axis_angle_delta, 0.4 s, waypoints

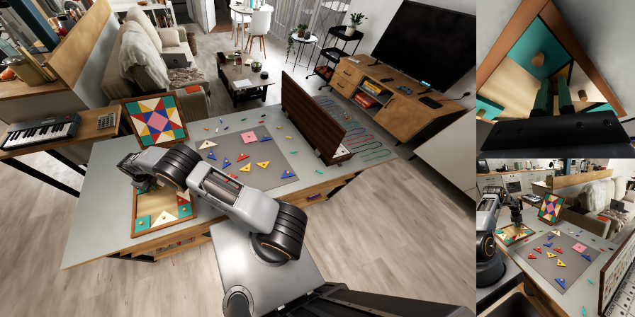R 474 418 34, 0 0 -100, 85 -53 0, 12. Base. Camera 9 142 736, 55 -20 -81, -34 -94 0

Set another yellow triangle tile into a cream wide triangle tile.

position: 0.6 0.1 -0.2; gripper: 0.0
